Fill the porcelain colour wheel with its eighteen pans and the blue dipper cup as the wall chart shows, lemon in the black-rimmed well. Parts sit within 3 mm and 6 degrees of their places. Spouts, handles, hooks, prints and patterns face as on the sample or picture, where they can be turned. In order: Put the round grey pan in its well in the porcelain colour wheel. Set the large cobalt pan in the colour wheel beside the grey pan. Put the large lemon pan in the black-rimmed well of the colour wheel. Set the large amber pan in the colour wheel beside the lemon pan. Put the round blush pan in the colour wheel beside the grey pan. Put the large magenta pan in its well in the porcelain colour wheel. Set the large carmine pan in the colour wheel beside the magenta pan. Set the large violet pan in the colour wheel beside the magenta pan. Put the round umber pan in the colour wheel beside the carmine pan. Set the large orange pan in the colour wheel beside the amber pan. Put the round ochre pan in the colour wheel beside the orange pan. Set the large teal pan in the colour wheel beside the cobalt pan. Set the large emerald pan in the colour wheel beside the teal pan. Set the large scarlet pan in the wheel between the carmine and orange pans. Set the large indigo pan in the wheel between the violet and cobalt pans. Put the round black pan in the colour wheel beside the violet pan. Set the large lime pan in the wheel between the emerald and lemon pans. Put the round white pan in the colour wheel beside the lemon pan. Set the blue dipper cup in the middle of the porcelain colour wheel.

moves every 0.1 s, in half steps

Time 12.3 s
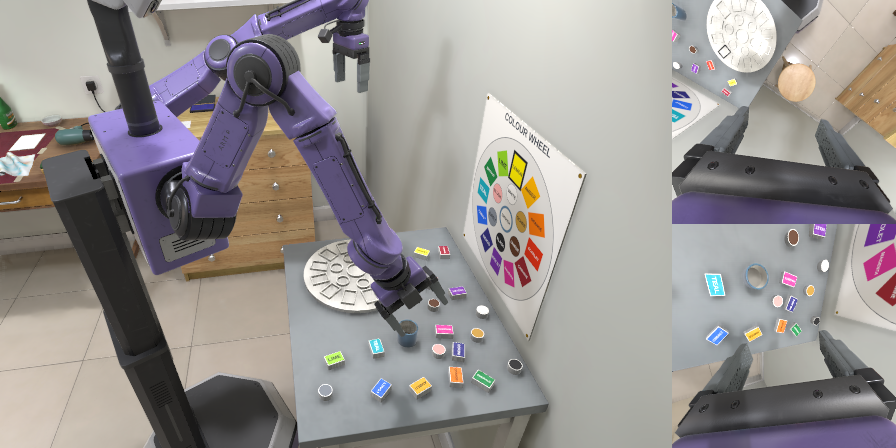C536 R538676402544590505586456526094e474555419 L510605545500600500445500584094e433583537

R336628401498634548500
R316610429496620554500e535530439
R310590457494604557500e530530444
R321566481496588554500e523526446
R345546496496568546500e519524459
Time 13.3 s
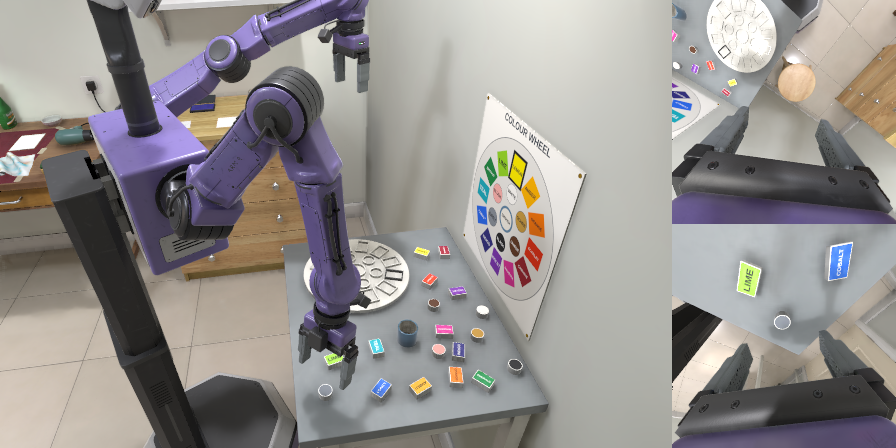C536 R491699390487598483580500440094e483563402 L509605545500600500445500584094e433583537

hold
hold
R500528500500500500460
R502554500500500500460
R502570500500498500464
R502568502
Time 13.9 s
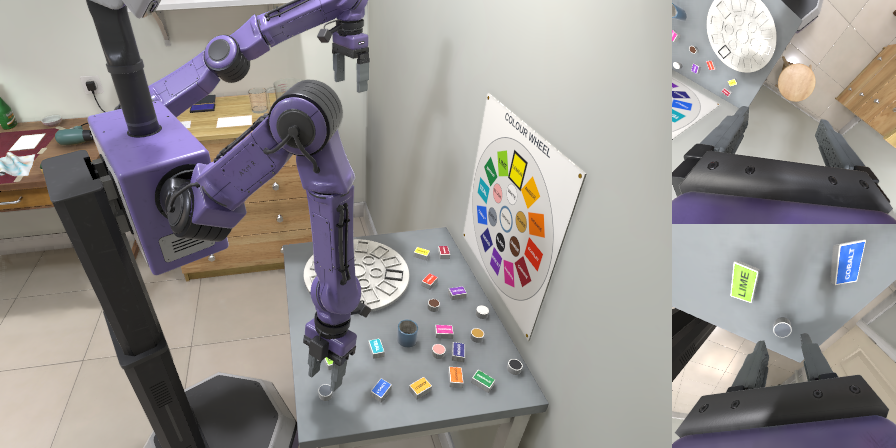C536 R491707390487598482580500440046e490568405 L509605545500600500445500584094e433583537

R500546502
hold
hold
hold
hold
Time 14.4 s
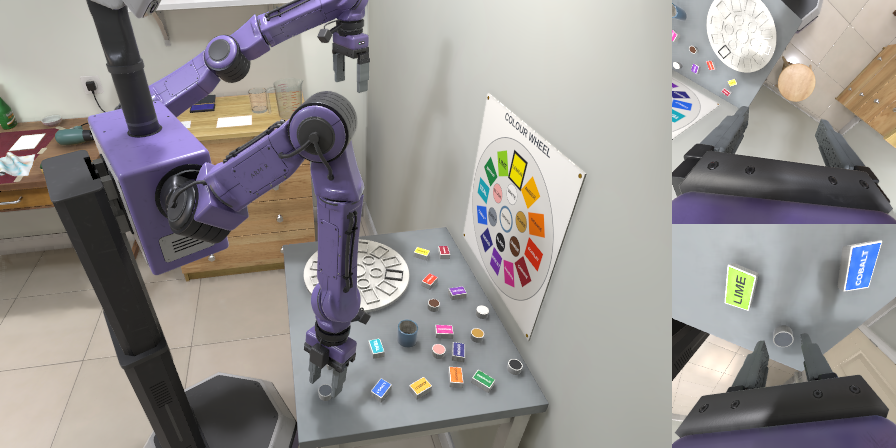C536 R491711390487598483580500440046e496574410 L509605545500600500445500584094e433583537

hold
hold
L500500500
hold
hold
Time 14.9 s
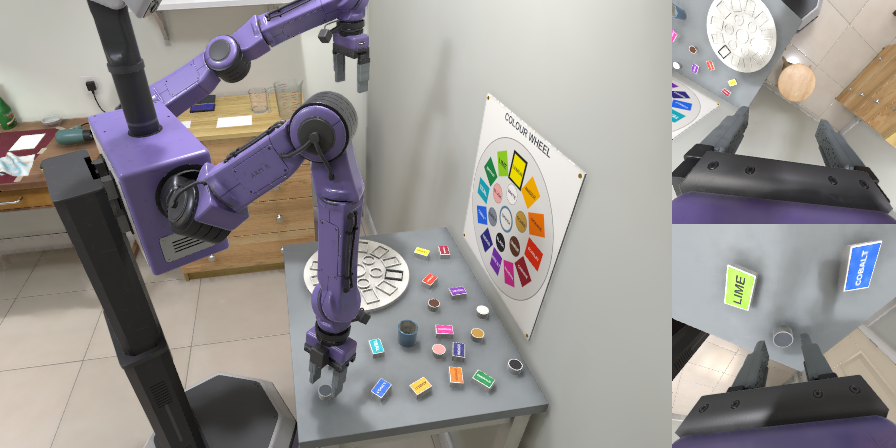C536 R491711390487598483580500440046e496574410 L509605545500600500445500584094e433583537

R498514498500502500500
R498526498
R498532500
R500526500
R500516502
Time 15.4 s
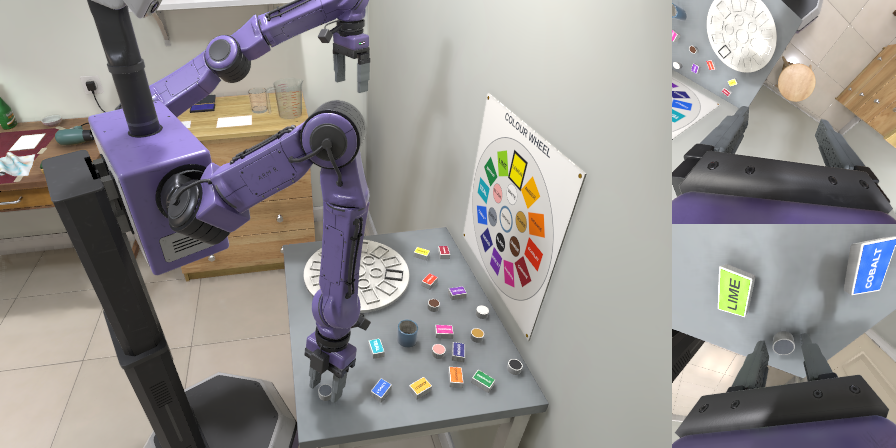C536 R491716390487598483580500440046e499579413 L510605545500600500445500584094e433583537

hold
R500502500
R500500500500500500480
hold
R500500500
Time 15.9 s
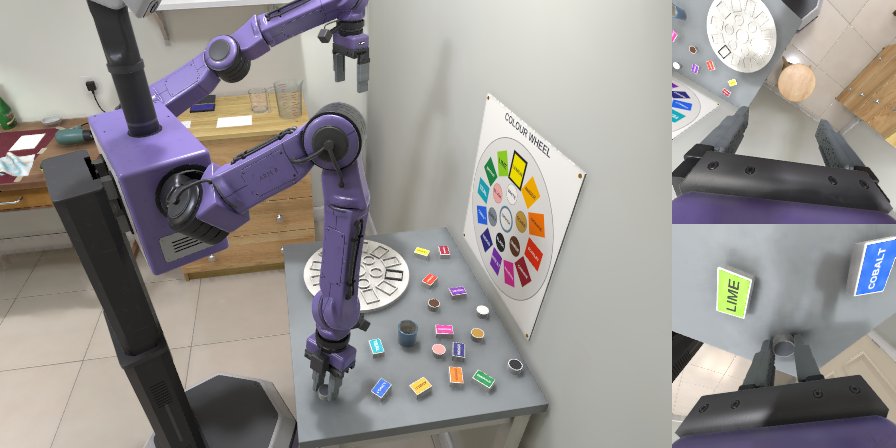C536 R491716390487598483580500440029e500580414 L510605545500600500445500584094e433583537

hold
R500496500
R500482502500500500496
R502462508
R511440532
R519430565e440428481
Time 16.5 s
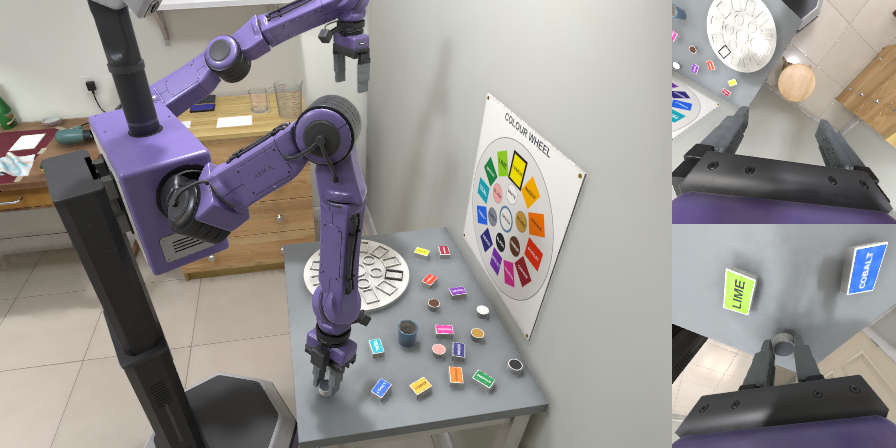C536 R491712392487598483580500440029e496574411 L510605545500600500445500584094e433583537

R525442601e454446512
R525464628e477470542
R520484645e495492561
R520494651e505502567
R516500652
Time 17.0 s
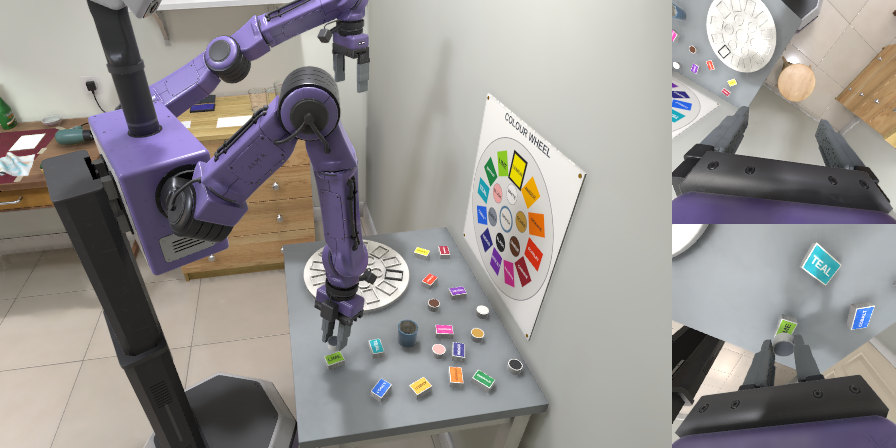C536 R496704416487597482580500440029e491568418 L509605546500600500445500584094e433583536

R513500651
R511502651
R516500652
R518502652e509526566
R520502651
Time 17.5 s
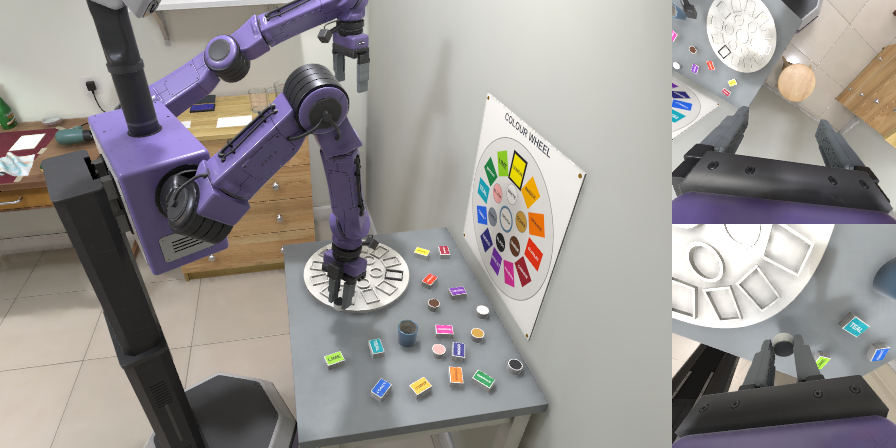C536 R499704446487597482580499440029e492571431 L509605545500600500445500584094e433583537

R520502651
R520500653
R520500653
R522500651e498546574
R521504647
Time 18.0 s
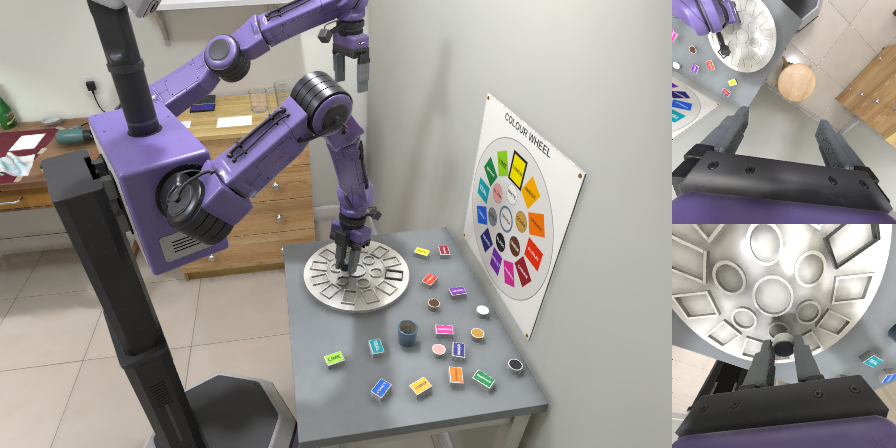C536 R504704476487597482580500440029e493579445 L509605545500600500445500584094e433583537

R521508639
R515516611
R511522575
R507520539
hold
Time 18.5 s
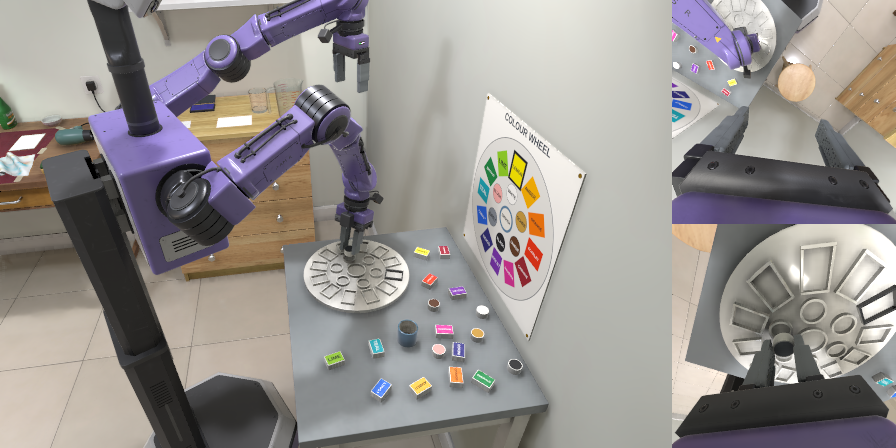C536 R507707497486597482580500440029e493589457 L509605546500600500445500584094e433583537

hold
R500500500
hold
hold
R498506498
R496514499
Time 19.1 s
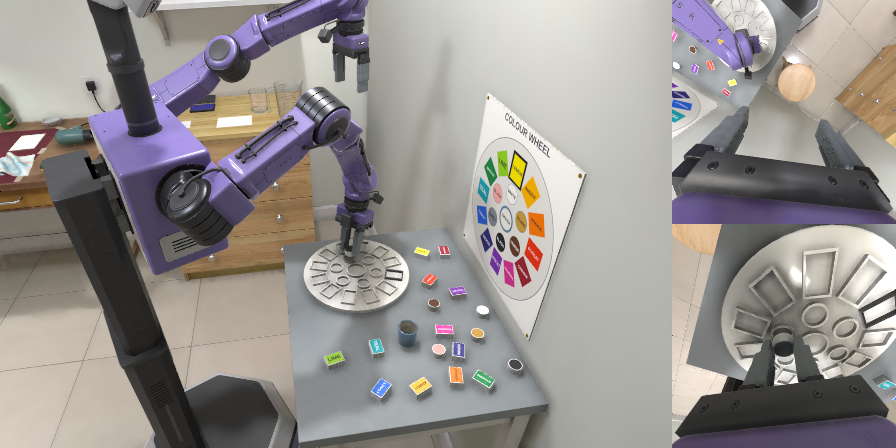C536 R507707498487598483580500440029e493590457 L509605545500600500445500584094e433583537

R496522499
R498526500
R498524500
R500518500500500500511
R500510500
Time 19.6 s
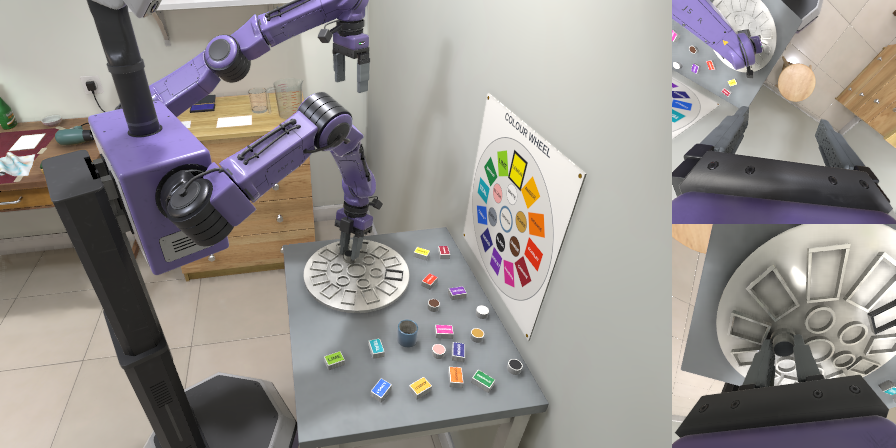C536 R506712498487598482580500440031e494593458 L510605545500600500445500584094e433583537

hold
hold
R500498500
R500482498
R502466489
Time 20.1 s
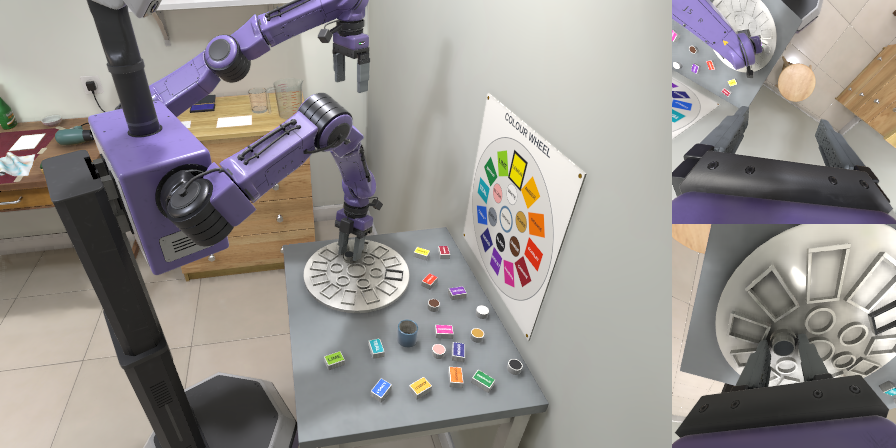C536 R506711497487598483580500440040e494593458 L510605545500600500445500584094e433583537

R505460458502500498500e497450468
R511466420503500497504e501440449
R515480386505502495500
R517490367507502496500
R517496357507502494500
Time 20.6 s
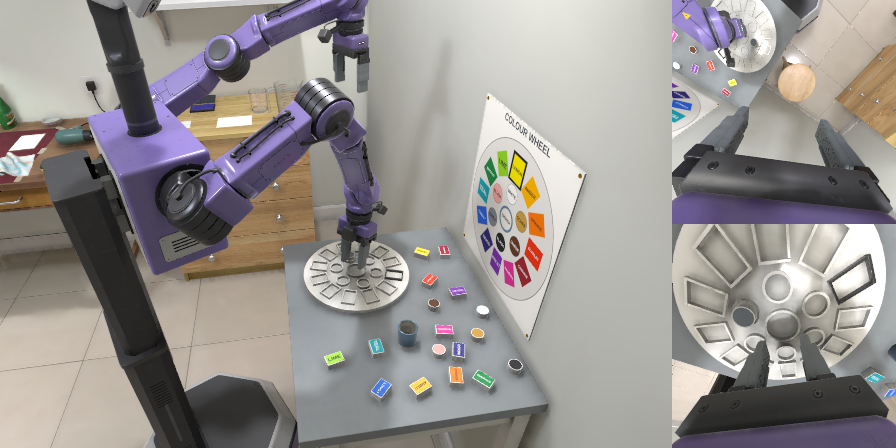C536 R509706479489598486579500439044e494582448 L509605545500600500445500584094e433583537

R519498354507500496500
R517500355505500495500e505464415
R517500355505500495500e502470416
R517500355505500495500e498474416
R519500354505500495500e498478410
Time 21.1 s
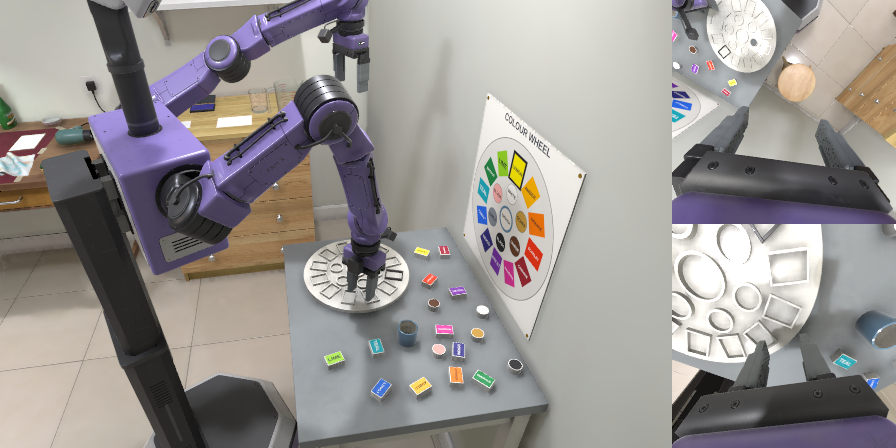C536 R513706450493599491579500439044e496575429 L509605545500600500445500584094e433583537

R518500352505500495500e495482405
R518500352505500495500e492488401
R518500352505502495500e487492396
R519500354505502495500e482496391
R520500354505502495500e475502387
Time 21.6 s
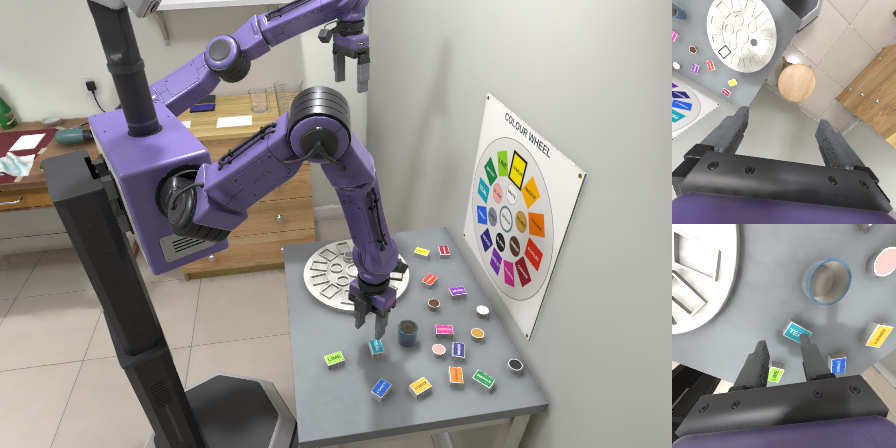C536 R517706420496600496579500438044e494573408 L510605545500600500445500584094e433583537

R519502354505500495500e470508384
R519510358505500495500e469518388
R518520369505500495500e471528398
R514530396e483534424
R510532428502500498500e495534450
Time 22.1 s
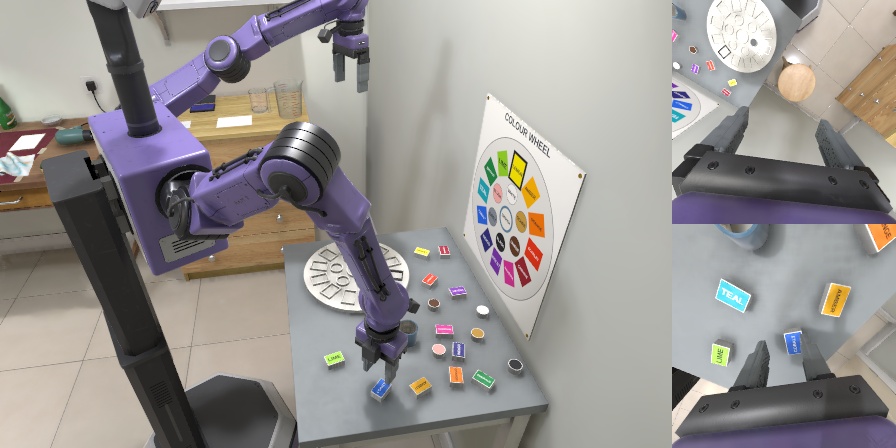C536 R520709394500600500579500438044e488577386 L509605545500600500445500584094e433583536

R505524460
hold
hold
hold
hold
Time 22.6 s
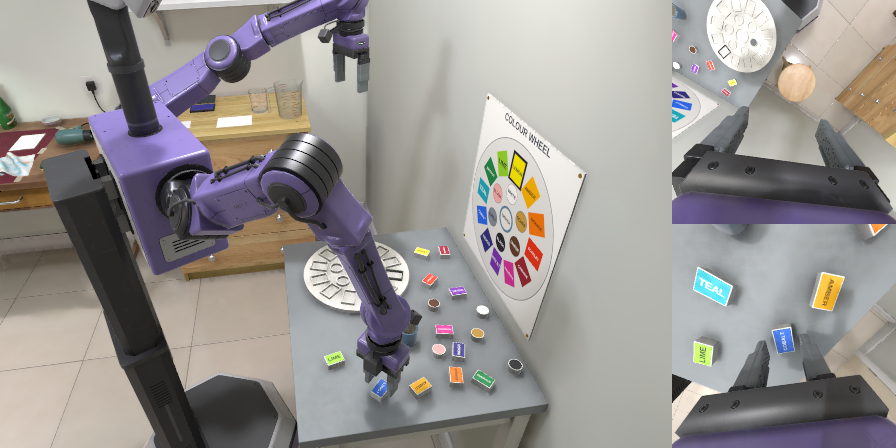C536 R520712391500600500579500438044e489580382 L509605545500600500445500584094e433583537

hold
R500514502
R500526502
R500532502
R502526500
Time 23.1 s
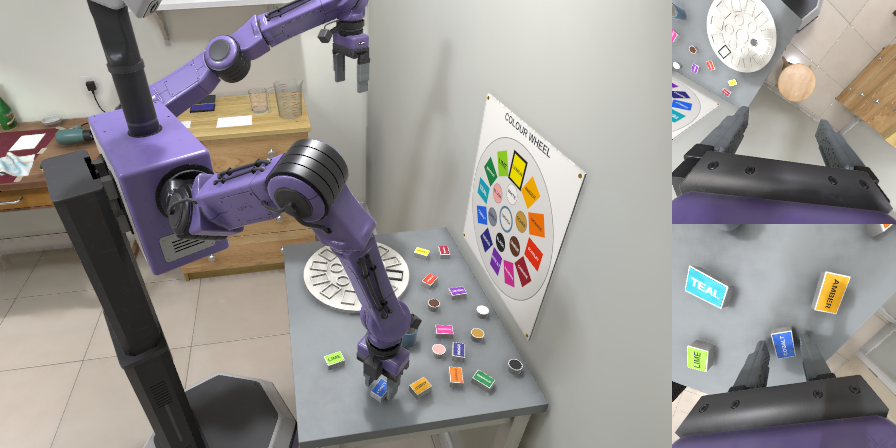C536 R521715391500600500579500438044e491582383 L510605545500600500445500584094e433583536

R500516500
hold
hold
R500500500500500500480
hold
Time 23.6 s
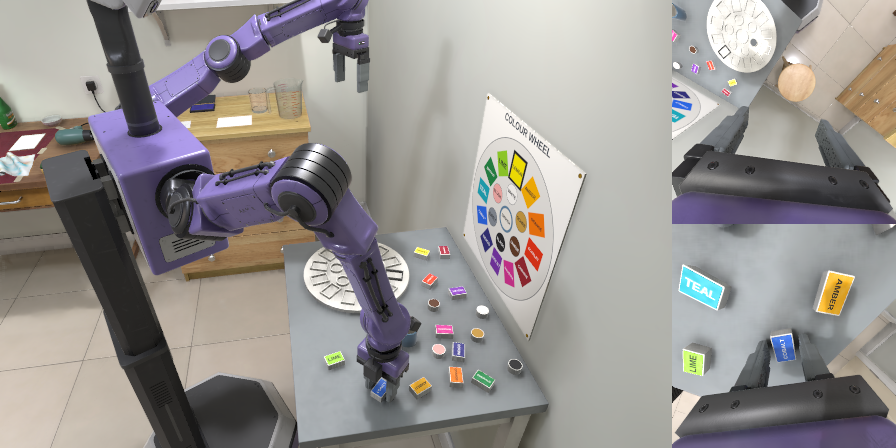C536 R520717391500600500579500438028e492583383 L509605545500600500445500584094e433583536

hold
hold
R500496500
R498480502
R498460509500498500500
R493440534500490500500
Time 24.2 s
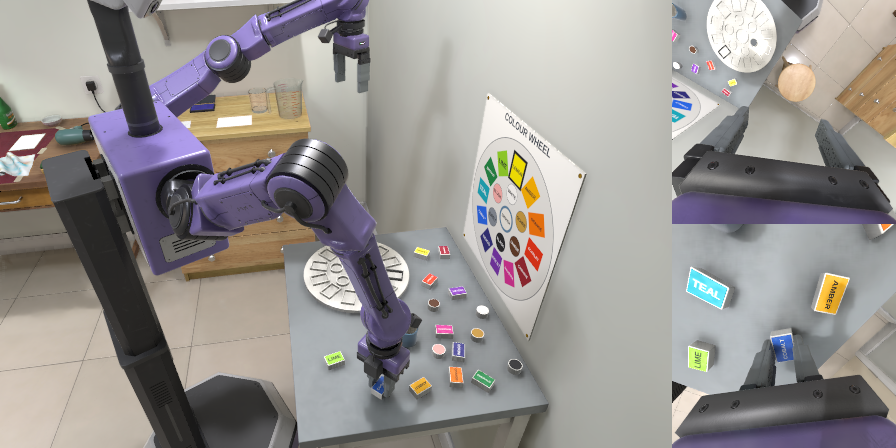C536 R521713392500600500579500439027e490582383 L510605545500600500445500584094e433583536

R488430566500480500500
R484442602500472500500e493446559
R481462625500468500500e512460579
R478484640500466500500e525476595
R478496646500466500500e531488600
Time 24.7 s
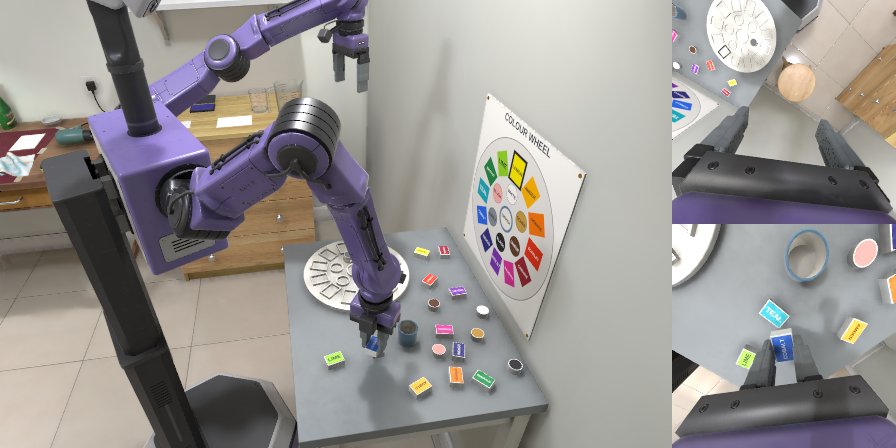C536 R517704413500600499589499455027e489572395 L509605545500600500445500584094e433583537

R476500649502466500500e527494603
R474502649502466502500e523500601
R474500649502466502500e518504600
R475500651502466502500
R476500651502466500500
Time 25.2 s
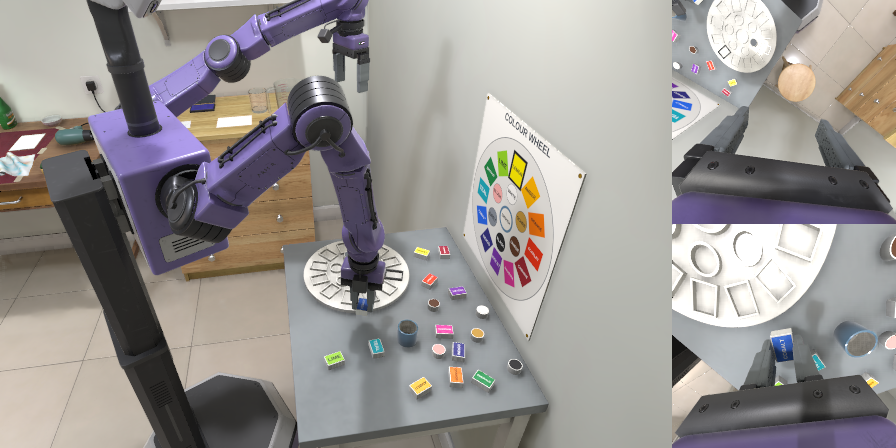C536 R513704443500600499598500478027e494571416 L509605545500600500445500584094e433583537

R476500651502466500500
R476500651502466500500
R478500650502468502500e504524581
R478500650502468500500e501528580
R478500650502466500500e500532580
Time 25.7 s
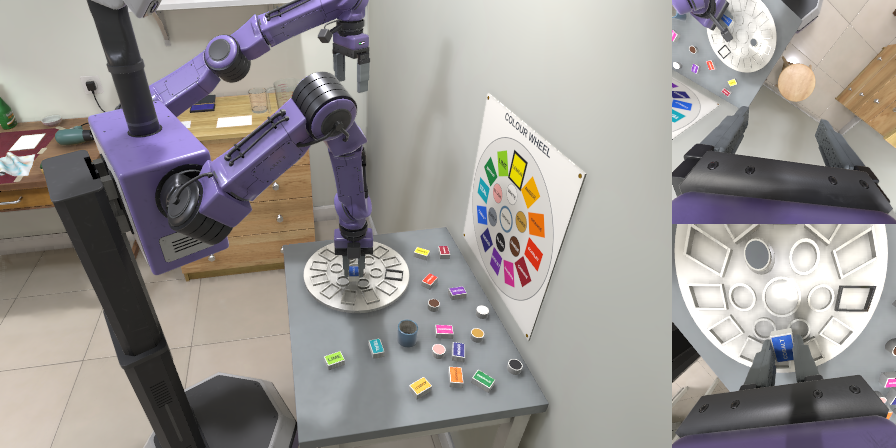C536 R508705473500600499600500501027e495575434 L509605545500600500445500584094e433583537

R476498651502466500500e499536576
R476498651502466500500e497540577
R478502646502466502500e494546575
R480508638502468500500e494552573
R483516608500474500500e495548559
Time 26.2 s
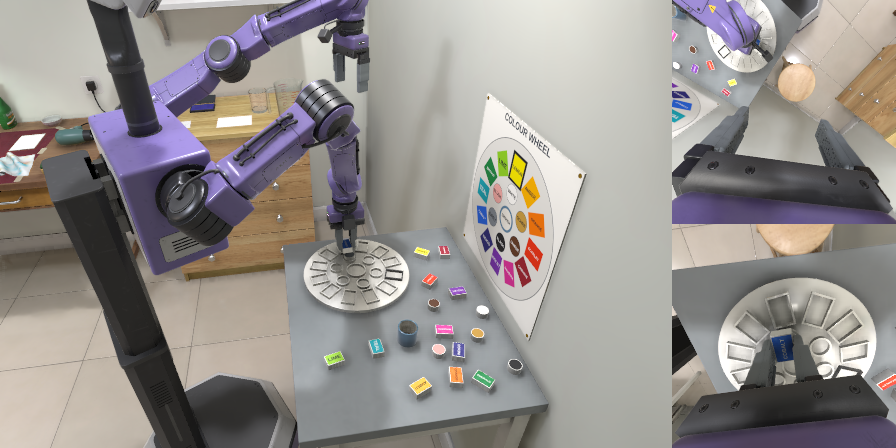C536 R504705502500600500597500525027e494584449 L509605545500600500445500584094e433583536

R490520574500482500500e496540546
R494516538
R499510515502496500500
R498504502502498500500
hold
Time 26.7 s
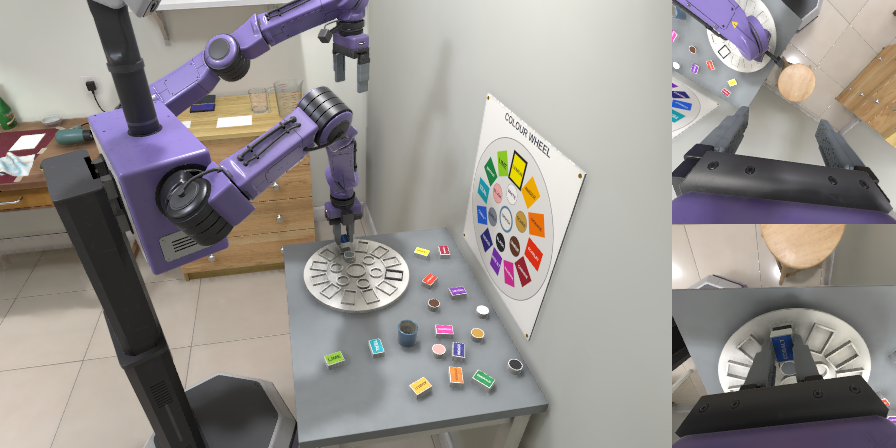C536 R502708509500600500595500531027e494589456 L509605545500600500445500584094e432583537

hold
hold
R502506500
R502512500
R502520500
R500524500
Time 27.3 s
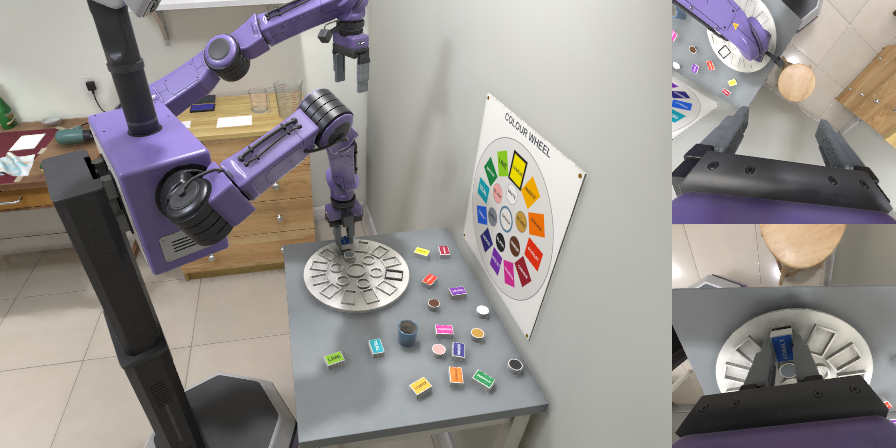C536 R503710509500600500595500531027e494590456 L509605545500600500445500584094e432583537

R500524500
R498520500500500500511
hold
hold
hold
R500498500
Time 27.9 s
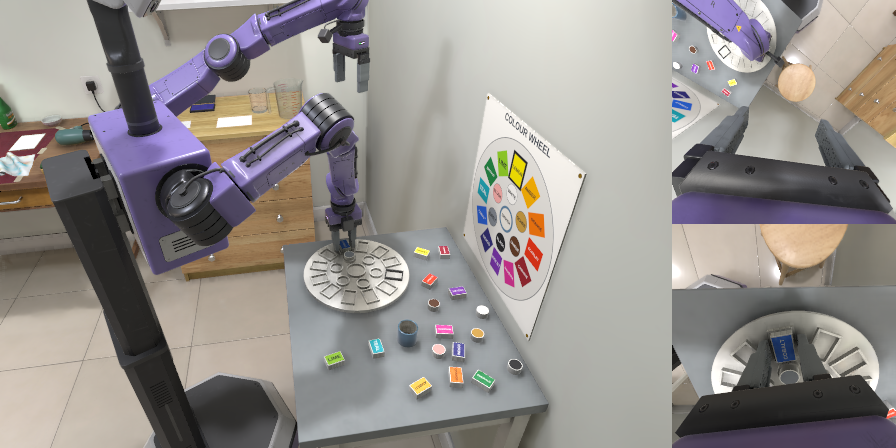C536 R503713509500600500595500531038e495593457 L509605545500600500445500584094e432583537

R500484500
R506468499500498500500
R530460495498488498500
R560464493493476497507
R588476489491466496500
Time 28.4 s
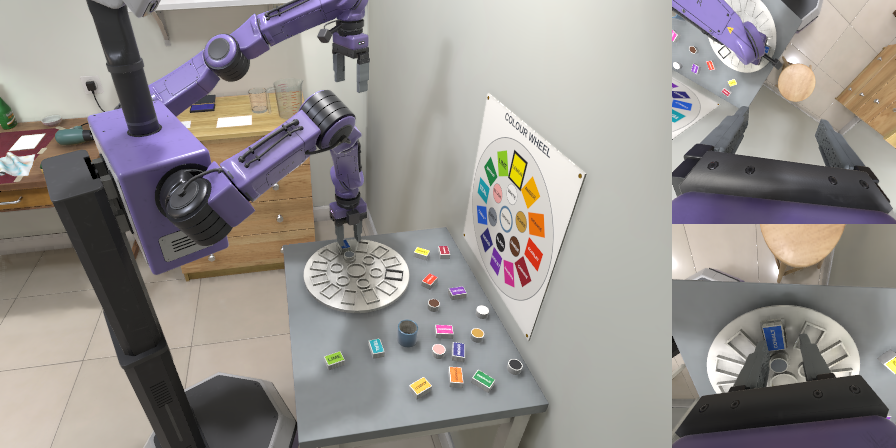C536 R508707509501600498593499538045e495590454 L509605545500600500445500584094e432583537

R606486488488460494500
R616494488488456494500e517534494
R620498487488456492500e514538499
R620498487490456492500e513540501
R620498487490456492500
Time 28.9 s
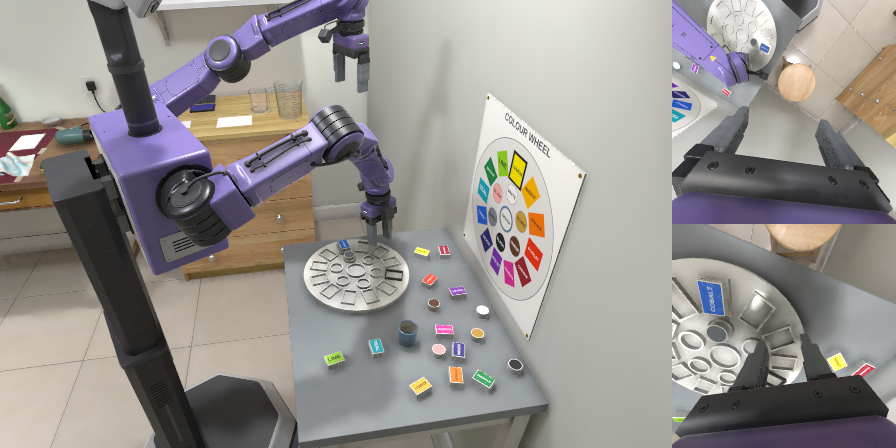C536 R531706506507599492577500563045e499597452 L510605545500600500445500584094e433583536

R620498487490456490500
R620502487492456490500
R614510489492456490500
R606518490493456489500
R583526494494464491500
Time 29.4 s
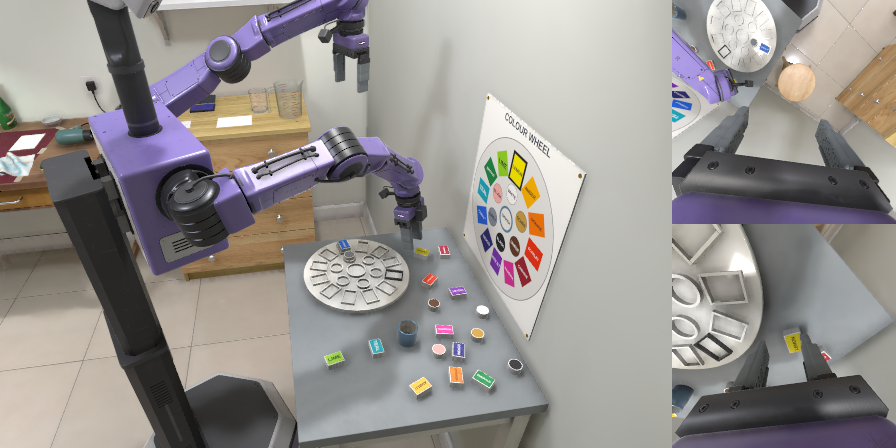C536 R555708504516598489555500584045e501608453 L510605545500600500445500584094e433583536

R556528496496474493500
R529520500
hold
R502502502
hold
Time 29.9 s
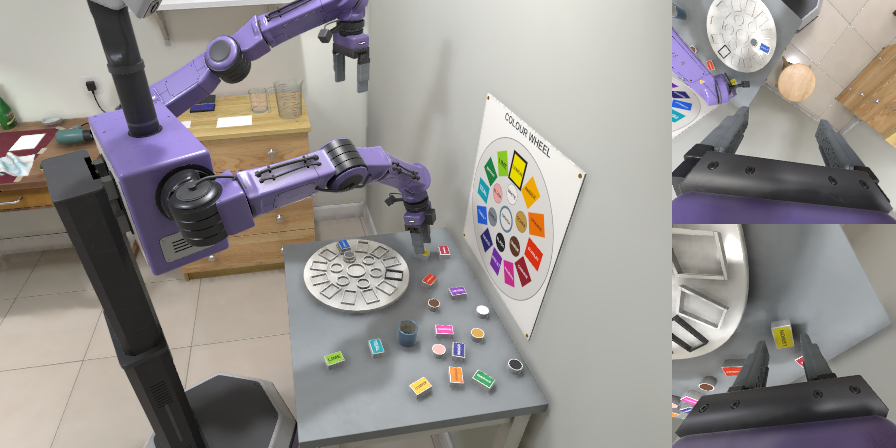C536 R560711504519598490547500588045e501615454 L509605545500600500445500584094e433583536

hold
hold
R500514500
R498528500
R496534501
R498528500
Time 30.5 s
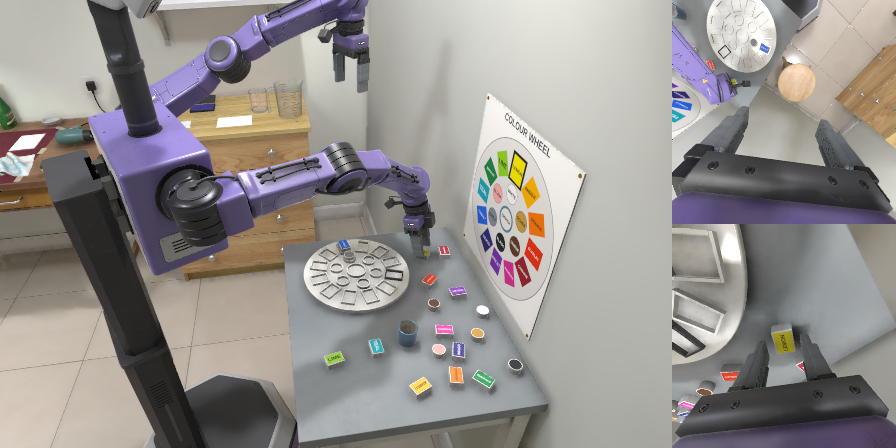C536 R560714504519598490548500588045e501618455 L509605545500600500445500584094e433583536

hold
hold
hold
R498500500500500500479
hold
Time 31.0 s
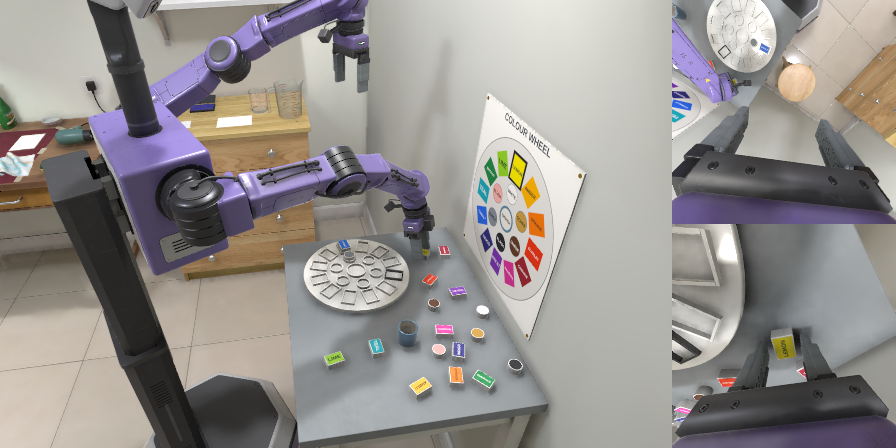C536 R560716504519598490548500588040e501620455 L509605545500600500445500584094e433583536

hold
hold
R500498500
R500484500500500500497
R500468498500504500500
R497462495500516500500
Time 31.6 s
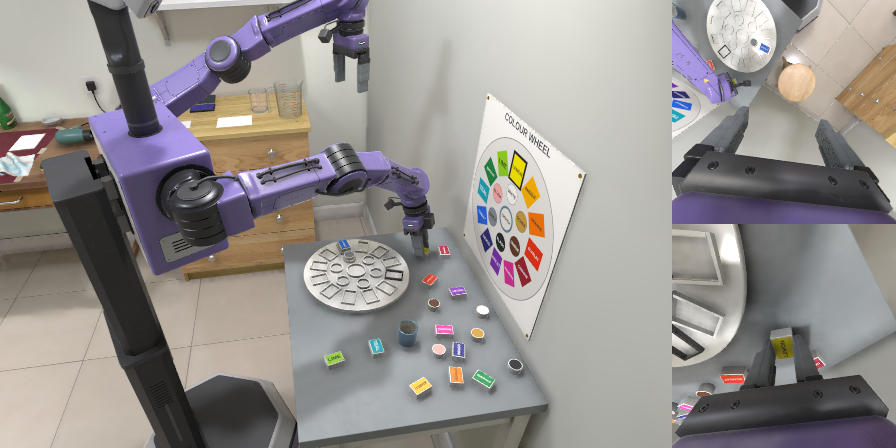C536 R559713504519598489548500588027e501618455 L510605545500600500445500584094e433583536

R494464491500528500500
R489474488500540500500
R489480486500546500500e497482505
R488486484500550500500e494484510
R488486484500550500500e495486507
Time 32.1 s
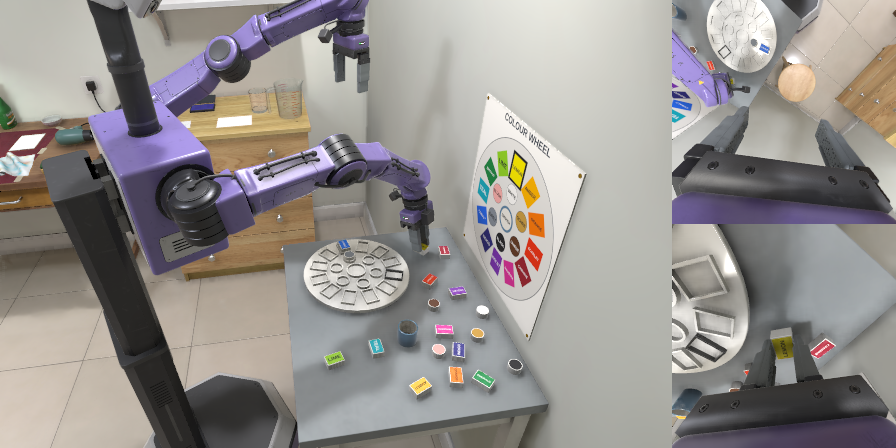C536 R558709501515598485571500570027e501613455 L510605545500600500445500584094e433583536

R486486485500550500500
R486486485500550500500
R486486485500550500500
R488486484498550500500
R487486487498550500500
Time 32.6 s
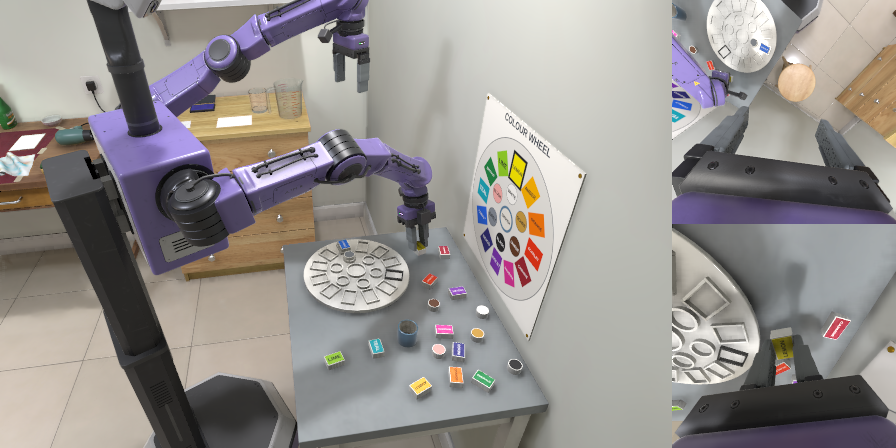C536 R555706498509598480591500541027e501611455 L509605545500600500445500584094e433583537

R487486487500550500500
R487488487500550500500
R486490483500550500500
R484494483500550500500
R483496481500550500500
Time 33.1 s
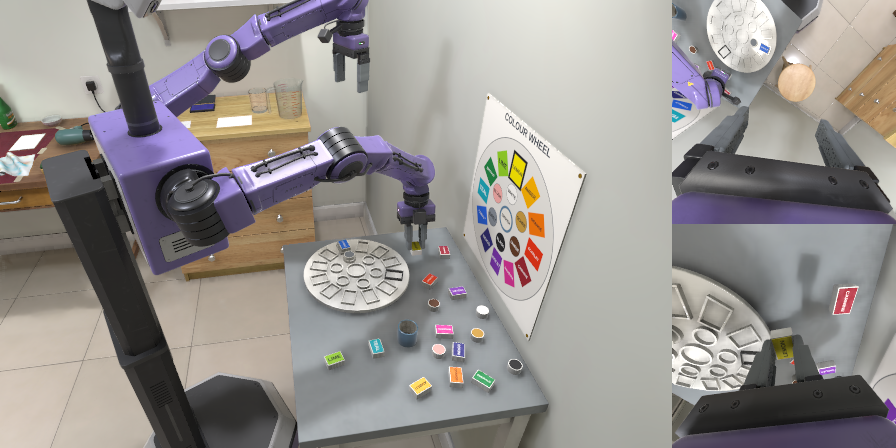C536 R552704495502598478600500507027e501609454 L509605545500600500445500584094e433583537

R482498482500550500500
R483500481500550500500
R482500482500550500500
R484500483500550500500e502488491
R483498481500550500500e502484491
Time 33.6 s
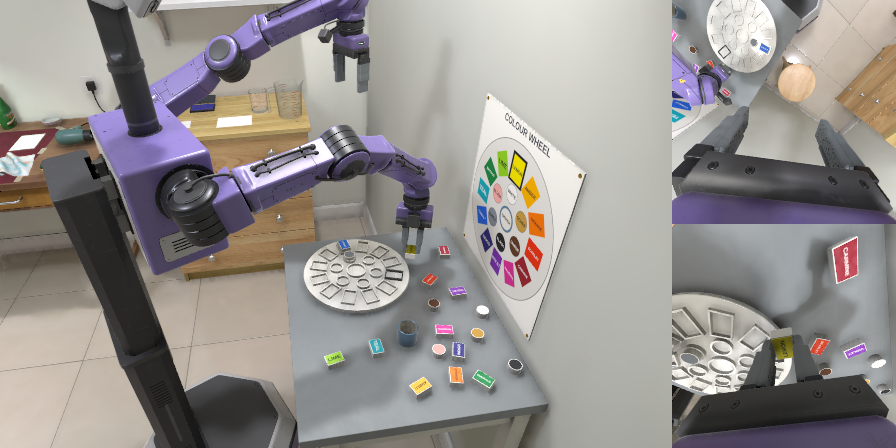C536 R549704491494598479596500472027e502607451 L510605545500600500445500584094e433583537

R484500483500550500500
R482500484500550500500
R482500484500550502500
R482498484500550502500
R483498481500550500500
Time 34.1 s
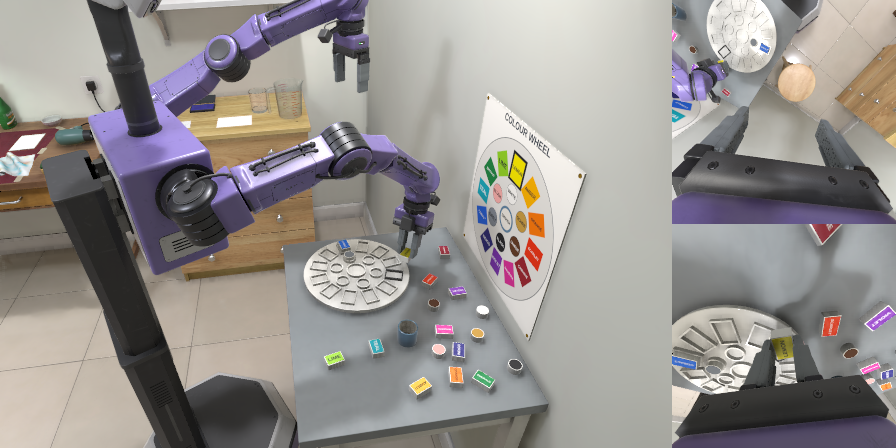C536 R545704488487598483580500441027e503604448 L509605545500600500445500584094e433583537

R484498483500550500500
R484500483500550500500
R484500483500550500500
R484500485500550500500
R484500485500550500500e500480484
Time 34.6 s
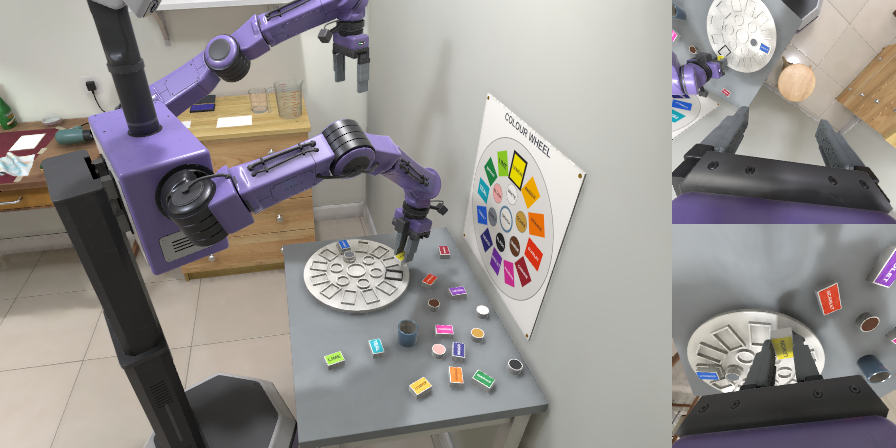C536 R542704485482598488555500416027e504601444 L509605545500600500445500584094e433583537

R485502487500550500500
R484502485500550500500
R487502487500550500500
R487502487500550500500
R487504487500550502500
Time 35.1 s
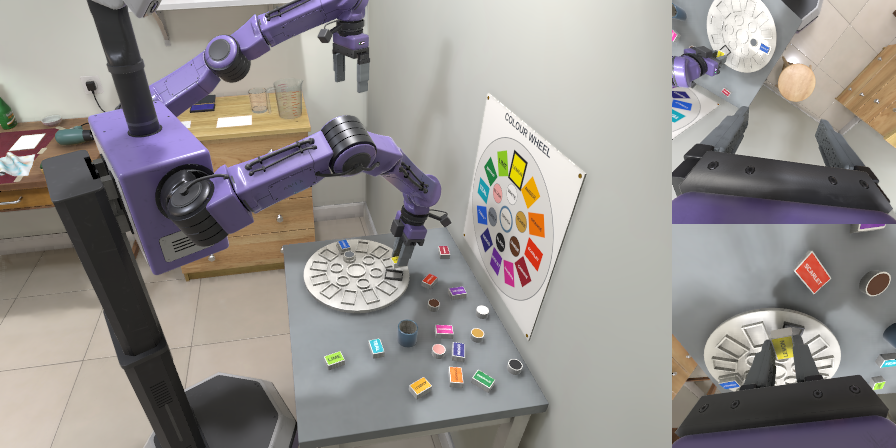C536 R540704482479598494526500403027e505597440 L509605545500600500445500584094e433583537

R487502489500550500500e506490470
R489502486500550500500e506490464
R487502487500550500500
R489502488500548500500
R490510490500538500500
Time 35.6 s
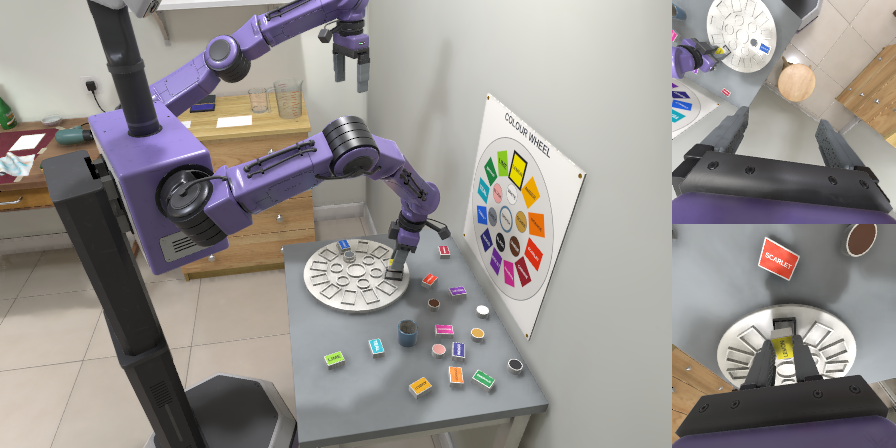C536 R537705479479598503488500401027e506595434 L510605545500600500445500584094e433583537

R492516494500526500500
R495514497500514500500
hold
hold
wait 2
R500506500
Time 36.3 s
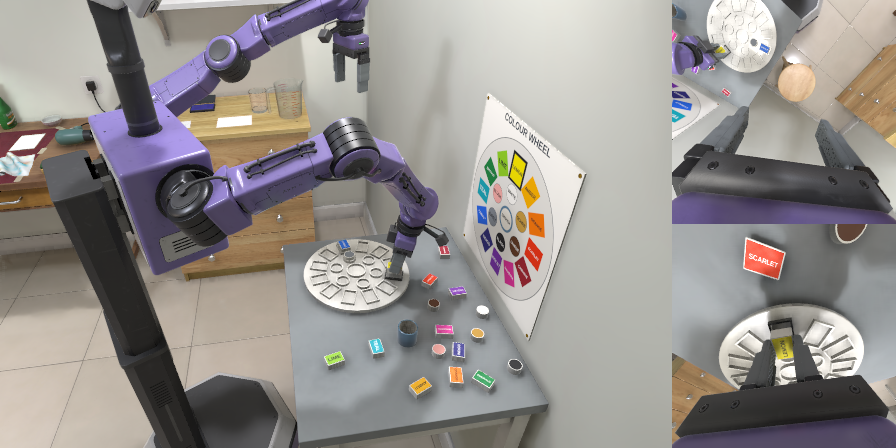C536 R536707479479598505479500402027e506595432 L509605545500600500445500584094e433583537

R500514502
R500522502
R500526502
R500522500
R498518500500502500511
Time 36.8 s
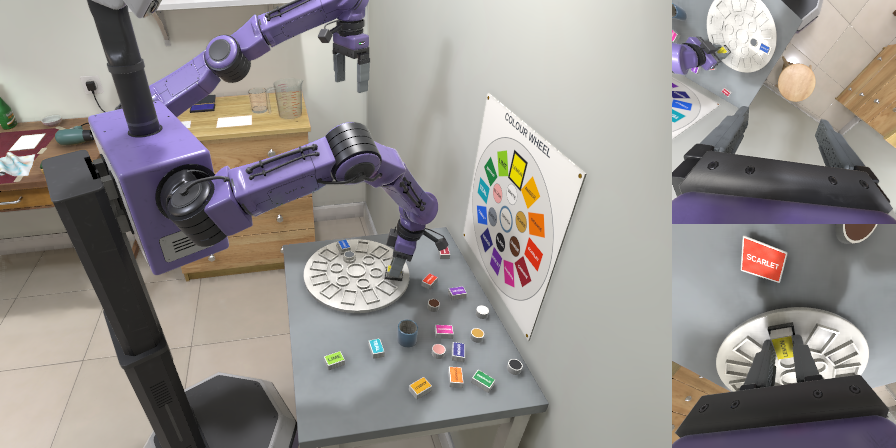C536 R536711479479598504479500402027e507598433 L510605545500600500445500584094e433583537

R500510500
hold
hold
R500498500
R500482500
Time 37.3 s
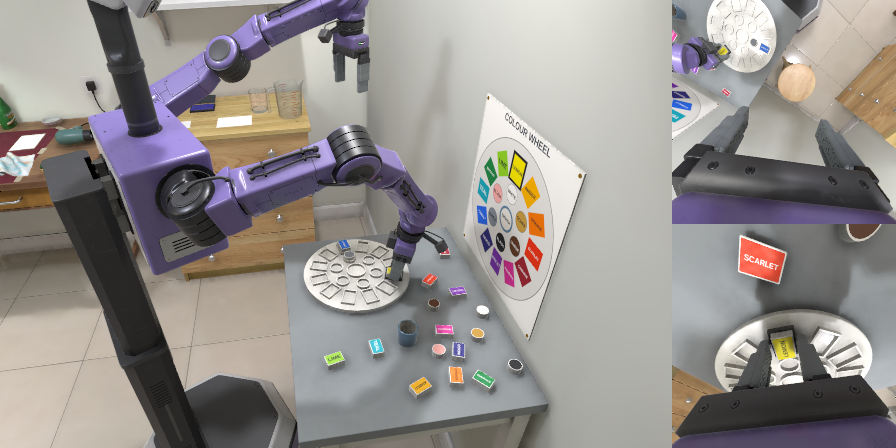C536 R536712479479598505478500402038e507599434 L510605545500600500445500584094e433583537

R500464498
R500442498500498500500
R500432490500496500506
R501444459500490498500
R503464421499482496500
